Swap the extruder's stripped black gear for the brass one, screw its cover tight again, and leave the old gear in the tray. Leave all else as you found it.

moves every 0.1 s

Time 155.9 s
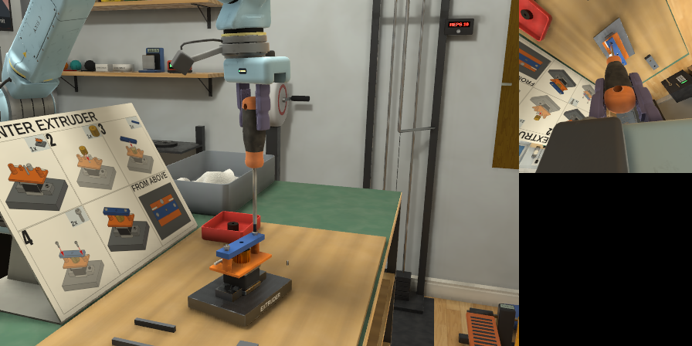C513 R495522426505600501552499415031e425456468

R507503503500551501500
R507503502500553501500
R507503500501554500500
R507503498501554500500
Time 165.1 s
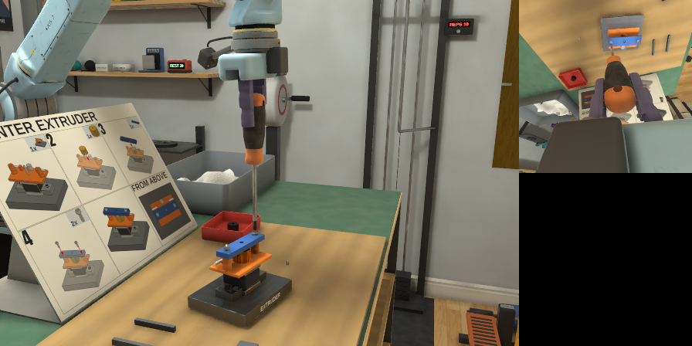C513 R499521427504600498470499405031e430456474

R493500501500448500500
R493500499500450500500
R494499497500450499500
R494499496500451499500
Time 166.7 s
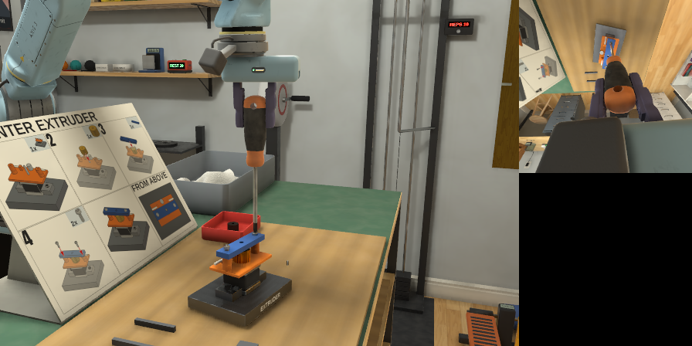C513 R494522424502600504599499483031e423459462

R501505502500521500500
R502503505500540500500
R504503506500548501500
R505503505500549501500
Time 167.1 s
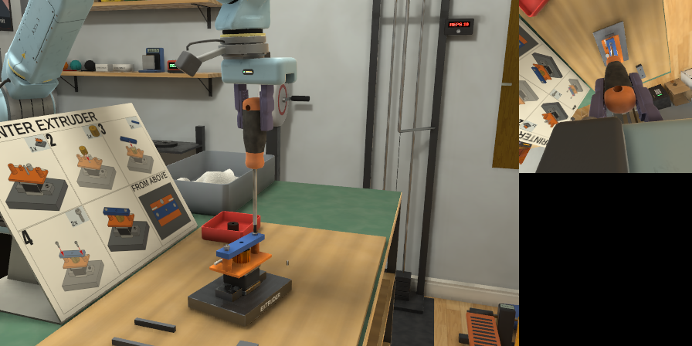C513 R495522426504600502573499432031e424457466

R504503504500544500500
R503503503500538500500
R504503502501534501500
R505503502501534501500
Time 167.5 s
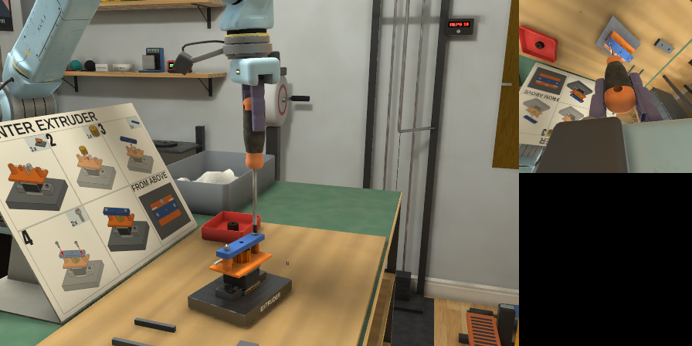C513 R497522427505600500524499403031e427455470

R504503502501534501500
R504503501501534500500
R505503500501535500500
R505503500501534501500
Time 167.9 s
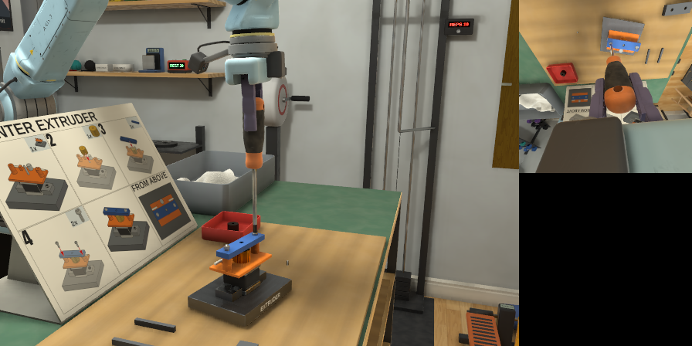C513 R498522427504600497473499404031e430456474

R505503499501534501500
R505503498501534500500
R504503498501535500500
R504503497501535500500
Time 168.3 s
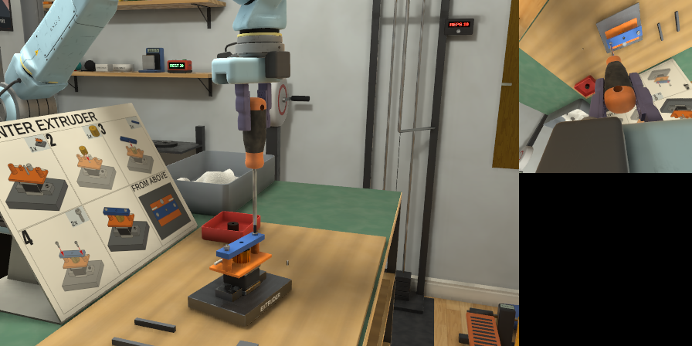C513 R500522426503600496434499425031e434458476

R503503497501535500500
R503504497501535499500
R502504497501528499500
R502504498501519500500
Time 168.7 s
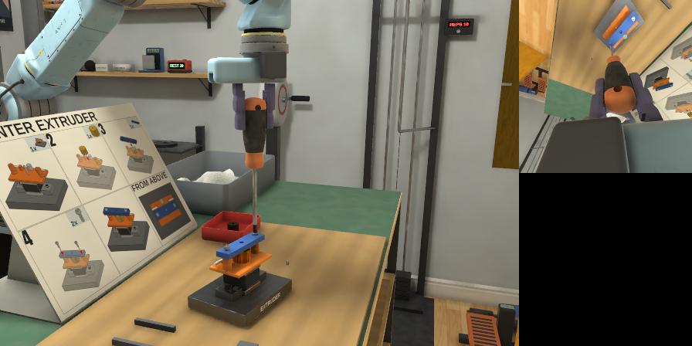C513 R501522424501600495407499464031e437461478

R502504499501514500500
R501504499501514499500
R501504499501514499500
R500500500500499500500
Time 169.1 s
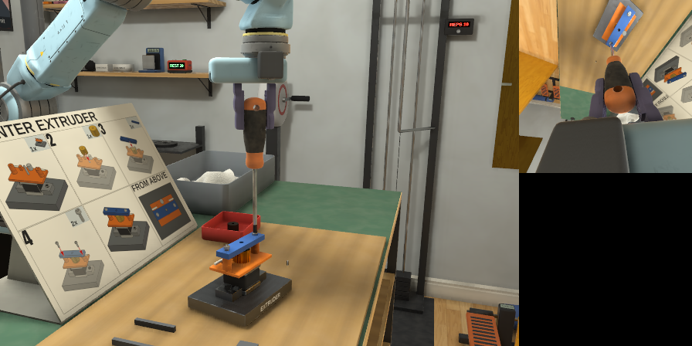C513 R501522424500600495402499479031e439462478

hold
hold
hold
hold
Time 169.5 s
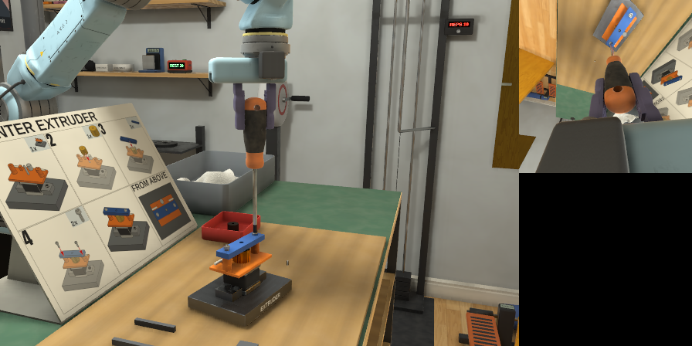C513 R501522424500600495403499474031e438462478

R500495499
R500490499501496500500
R497490500501477500500
R494493501500457500500
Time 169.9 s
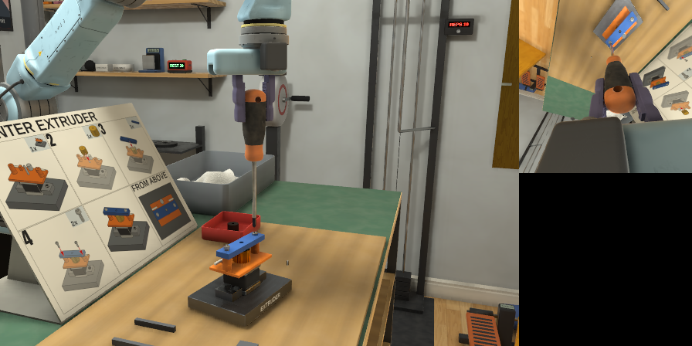C513 R500519424501600496413499451031e437461477

R491495498500449499500
R489496495500448499500
R487497492500450500500
R486498490499451500500
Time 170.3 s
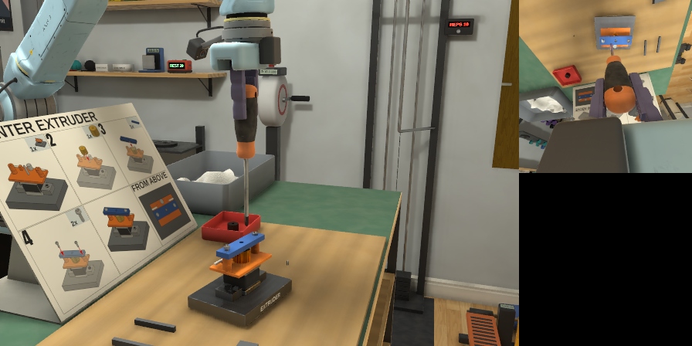C513 R495517421503600498473499404031e430457472

R486499488500452500500
R486500486500453500500
R486501485500453499500
R487502486500452499500
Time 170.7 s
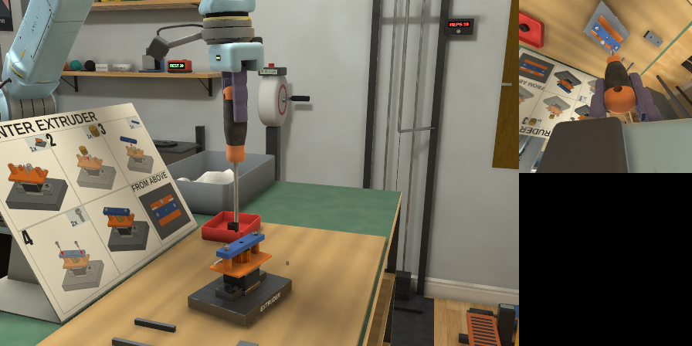C513 R489518415504600501545499411031e424457465

R488502486500453500500
R490503487500454500500
R492504489500453499500
R494503491500458499500
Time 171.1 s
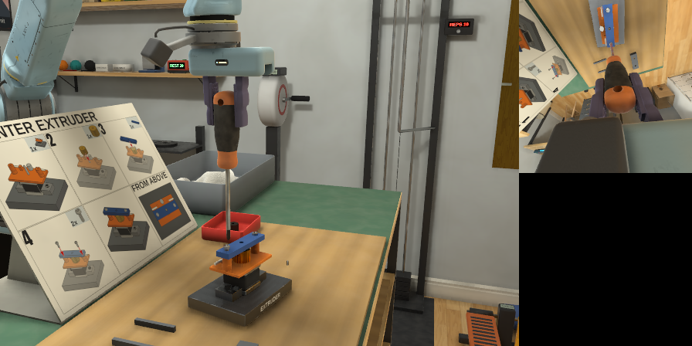C513 R485519410502600503592499461031e420459459

R498502495500477500500
hold
R500500500500499500500
hold
hold
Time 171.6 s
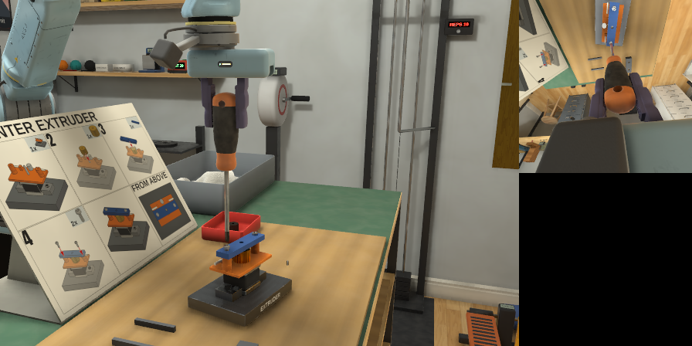C513 R485520409502600504596499473031e420460457

R500505500
R500509500500503500500
R501507501500521500500
R502503504500539500500
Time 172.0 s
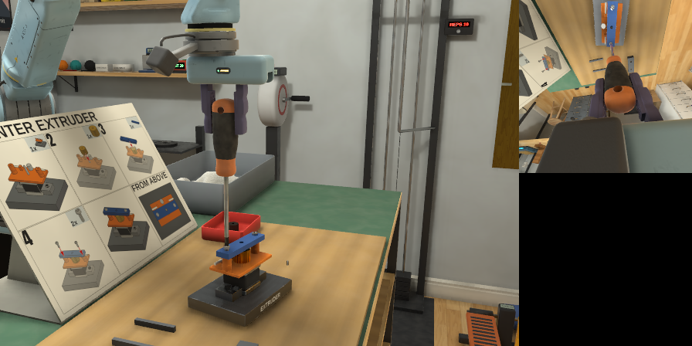C513 R485522409502600504592499461031e420460457

R504502505500547500500
R505503505500549501500
R506503504500549501500
R506503503500550501500
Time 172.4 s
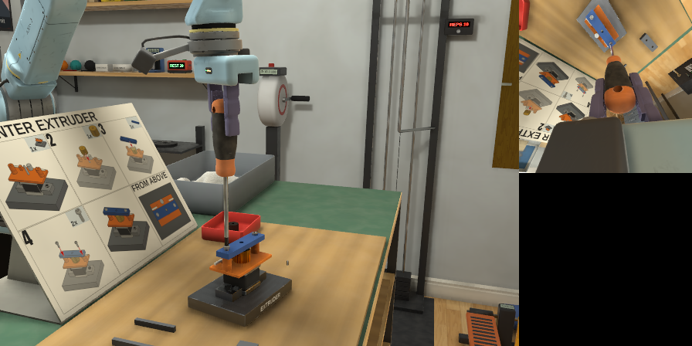C513 R486522411504600501543499410031e422458462

R506503502500552500500
R507503501500552500500
R508503500501553501500
R508503498501553501500
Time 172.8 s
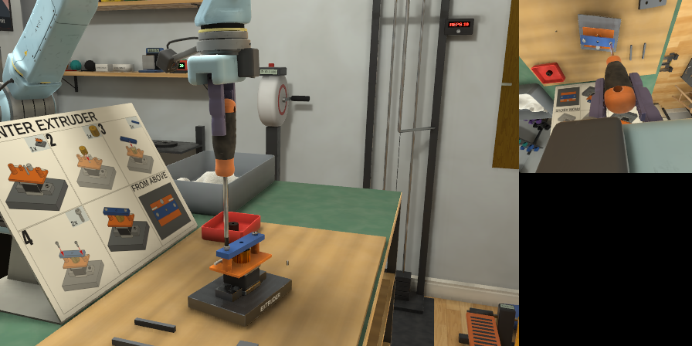C513 R489522411504600497466498406031e427459467

R507503496501554500500
R505503495501554500500
R504503494501555500500
R503503494501556500500
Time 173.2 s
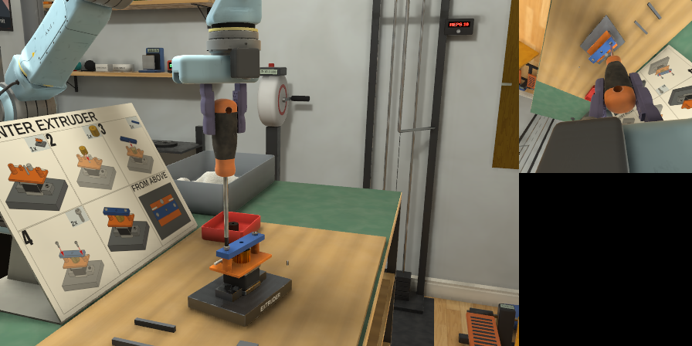C513 R491521409501600496407499463031e434463469

R502503493500555500500
R500503493501557500500
R498503493501559500500
R497504494500560500500
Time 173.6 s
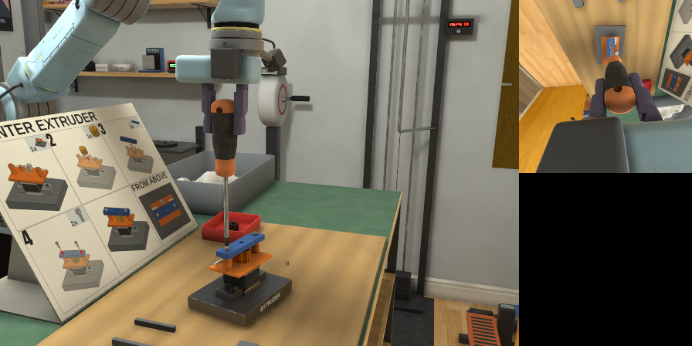C513 R491521406497600497411499546031e439469469

R496504495500559500500
R494504496501558500500
R493504497501560500500
R493504499501559500500
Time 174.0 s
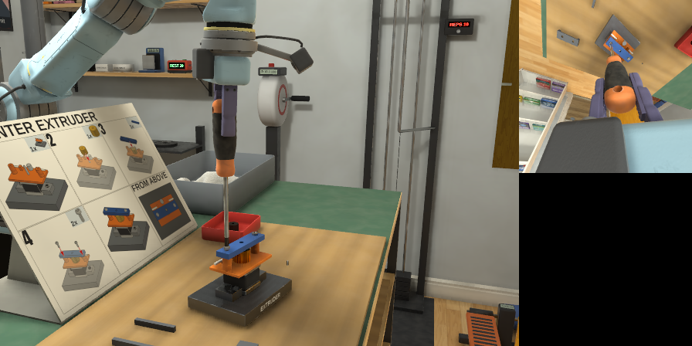C513 R488521404496600500480499598031e441472469

R493504501500558501500
R495503502500549501500
R497498502500527500500
R500495500500501500500
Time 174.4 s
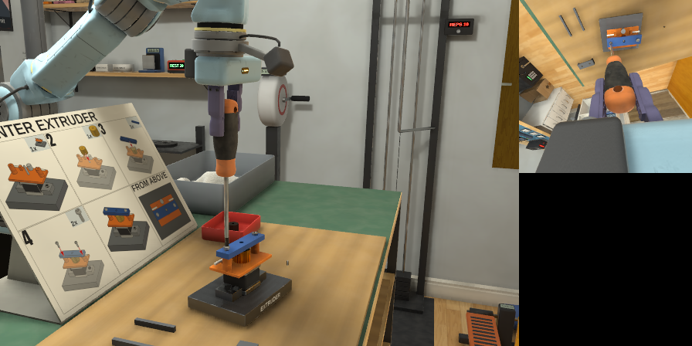C513 R486521404497600502546500589031e443472471

R504495499500473500500
R506498498500453500500
R507499499500445500500
R507499501500446500500
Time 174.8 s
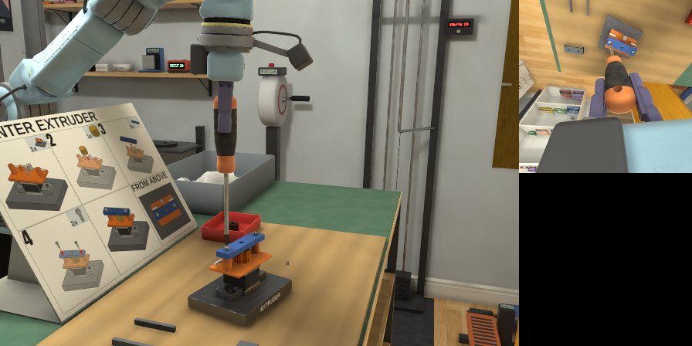C513 R488520404496600500486500599031e441472468

R507500503500445500500
R507500504500442499500
R505499506500441499500
R504499507500442500500
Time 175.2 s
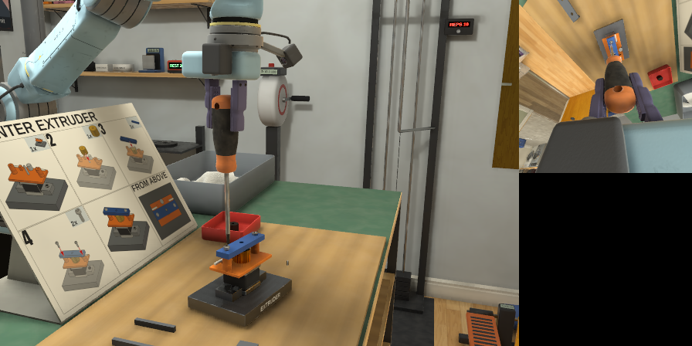C513 R491520405497600497422500563031e438469468

R503499508500443500500
R501499507500444500500
R498499507499445500500
R498500507499444500500
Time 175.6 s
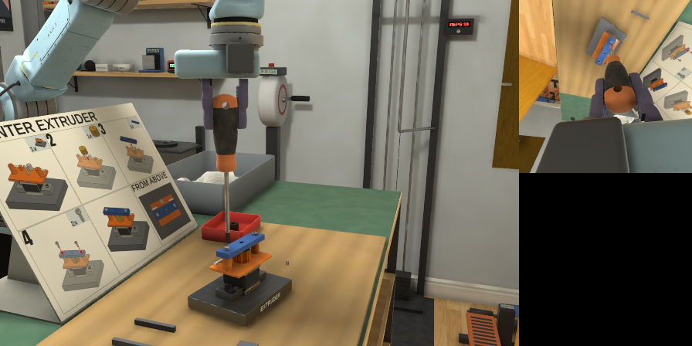C513 R492520409500600496404499471031e434464469

R496500506500445500500
R495500505500447500500
R494499504500447499500
R493499504500446499500
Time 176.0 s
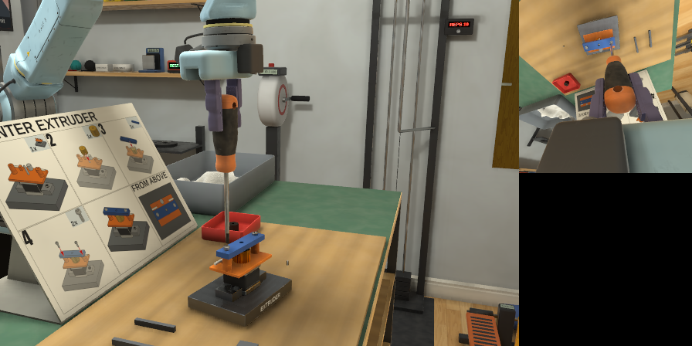C513 R490520411503600498458499409031e428459467

R493499502500448500500
R493499500500449500500
R493500498500450500500
R493500497500450499500
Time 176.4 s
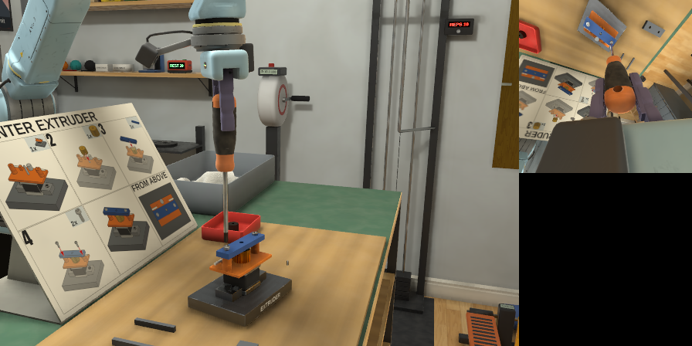C513 R487520411503600501535500406031e423458463

R494500497500451499500
R495500496500451500500
R496500495500452500500
R497500495500460499500
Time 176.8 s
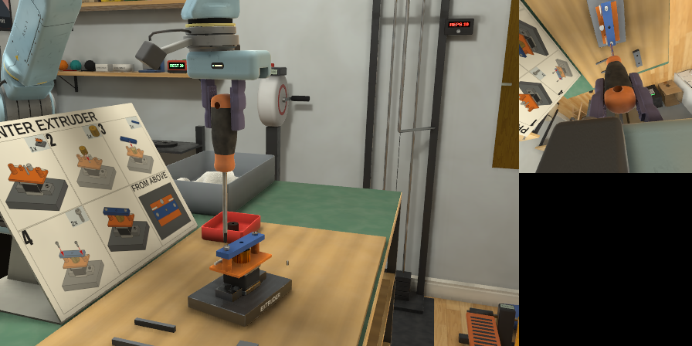C513 R484520410502600503590500455031e420459458

R498499496500479499500
R500499499500494500500
hold
hold
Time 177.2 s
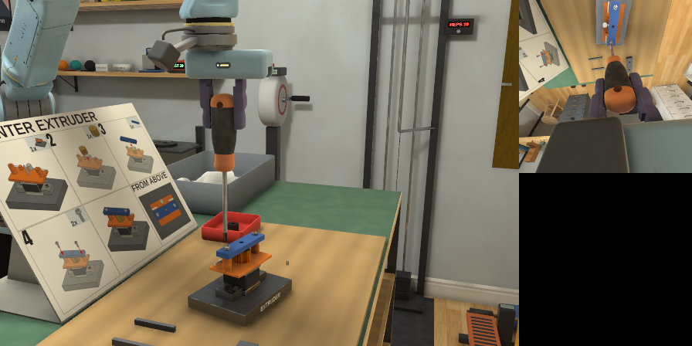C513 R484520409502600504596500473031e419460457

R501501500
R502502500
R502505500
R501507500500503500500
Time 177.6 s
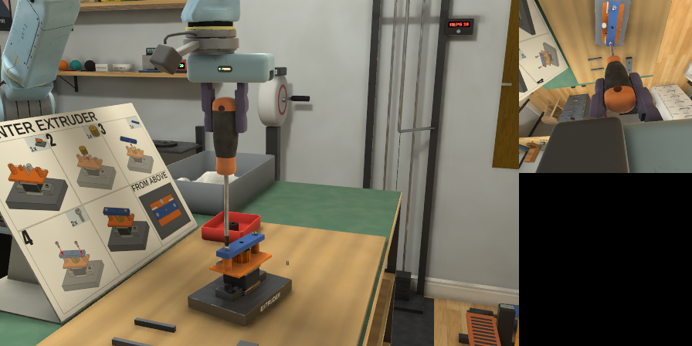C513 R485521409502600504596500473031e419461457

R501505502500520500500
R502503504500539500500
R504503505500547501500
R505503505500549501500
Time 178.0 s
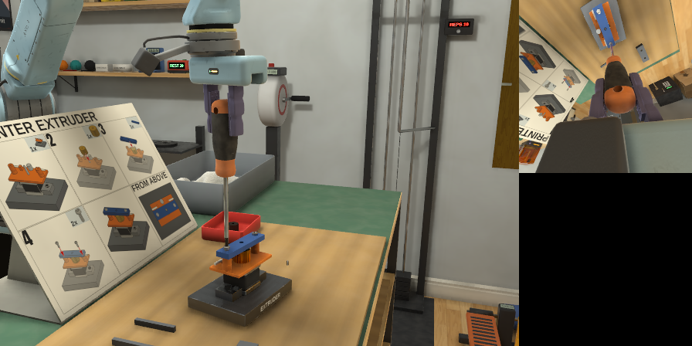C513 R486522410504600502565499424031e421459460

R505503504500549501500
R506503503500550500500
R507503502500551501500
R508503501501553501500
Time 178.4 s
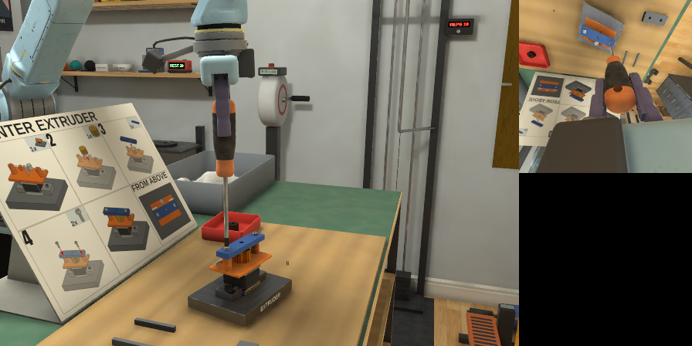C513 R488522411504600499505499400031e425458465

R507503500501553500500
R507503499501553500500
R507503497501553500500
R506503496501553500500
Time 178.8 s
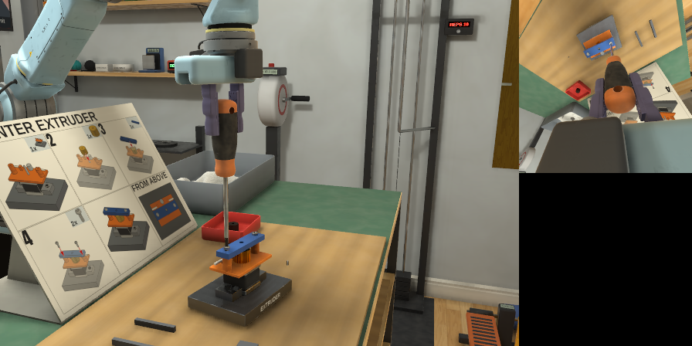C513 R491522410502600495424498435031e431460468

R505504494501556500500
R504504493501556500500
R502504493501556500500
R500504493501556499500
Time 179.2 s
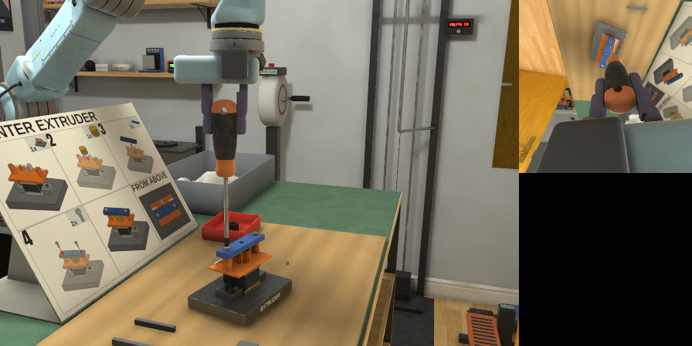C513 R492522407498600495401499514031e437466469

R498504493501559500500
R497504494501560500500
R496504495500560500500
R495504496500558500500
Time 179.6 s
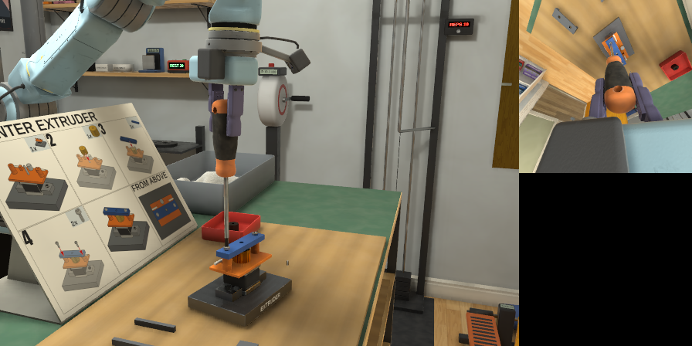C513 R490522405496600498448500586031e440471469

R493504497501559500500
R493504499501559500500
R493504501500558500500
R495503502500550501500
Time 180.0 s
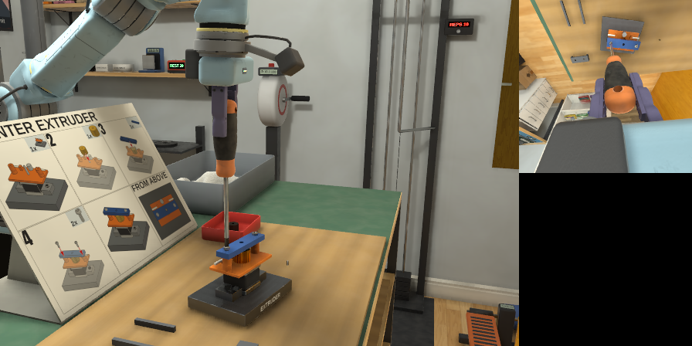C513 R486521404497600501532500595031e442472470

R497499501500528500500
R500496500500502500500
R504495500500473500500
R506497499500453500500
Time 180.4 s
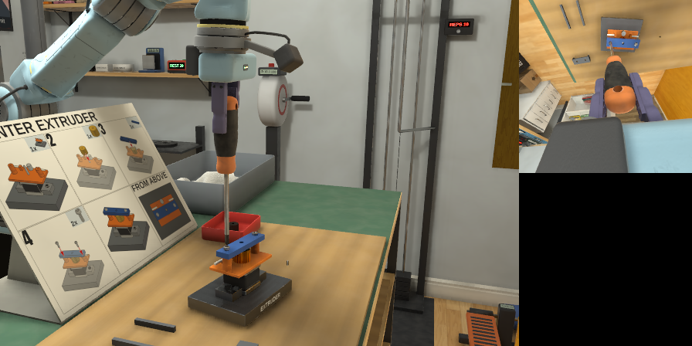C513 R487520404496600501519500598031e442472470

R507499499500445499500
R507499500500444499500
R507499502500444500500
R507500505500442500500
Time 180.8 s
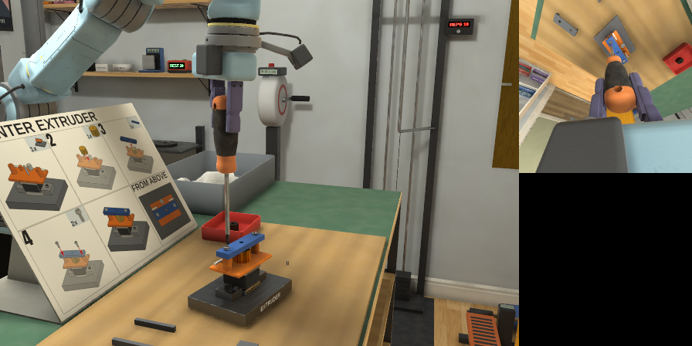C513 R490520405496600498438499579031e440471468

R505499506500442500500
R504499507499442500500
R503500507499443500500
R501500507500444500500
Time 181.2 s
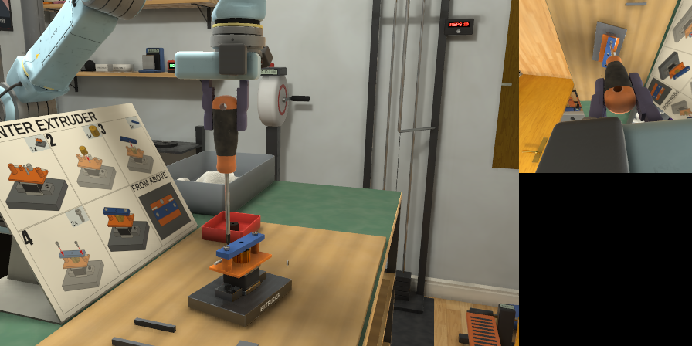C513 R492520408499600495400499501031e437466469

R499499507500445500500
R497499507500446500500
R496499507500445500500
R495500506500446500500
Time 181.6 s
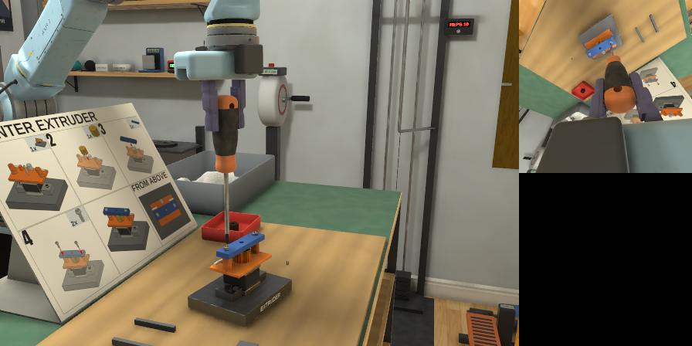C513 R491520410502600496425499433031e431461468

R494499504500448499500
R493499503500448499500
R493499501500448500500
R493500500500448500500
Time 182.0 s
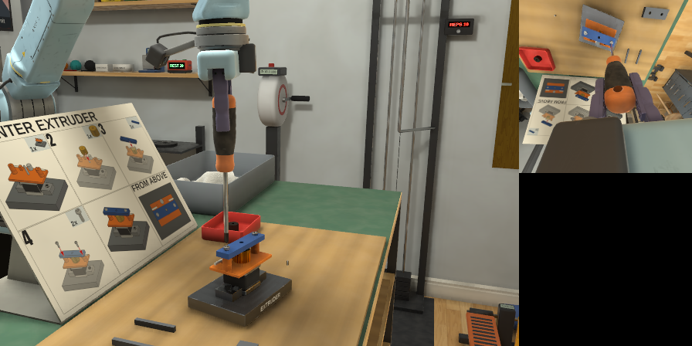C513 R488520412504600500507499400031e425458465

R493500499500450500500
R493500497500451499500
R494500496500452499500
R495500495500451500500
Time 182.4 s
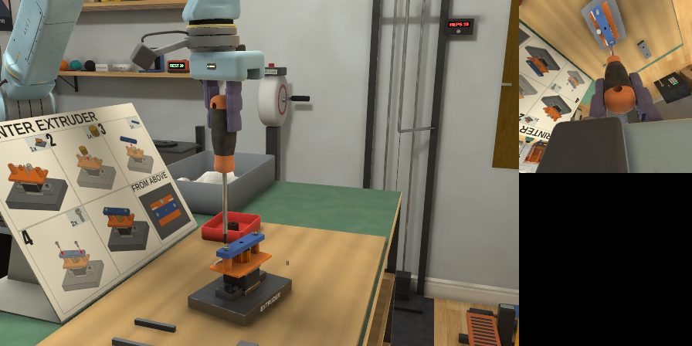C513 R485520411503600503573499432031e420458460

R496499495500452500500
R497500495500459499500
R498500497500479499500
hold
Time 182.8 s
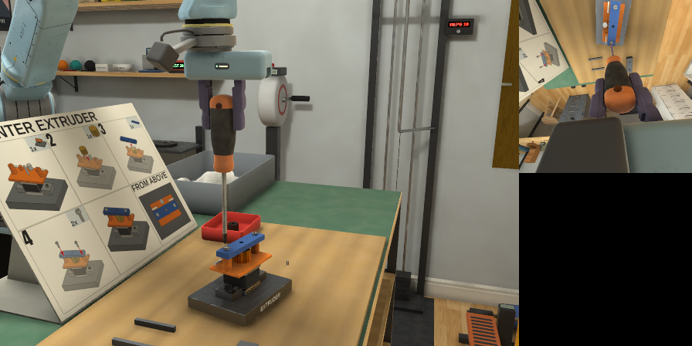C513 R484520409502600504596499474031e419460457

hold
hold
R501500500
R502501500
R502505500
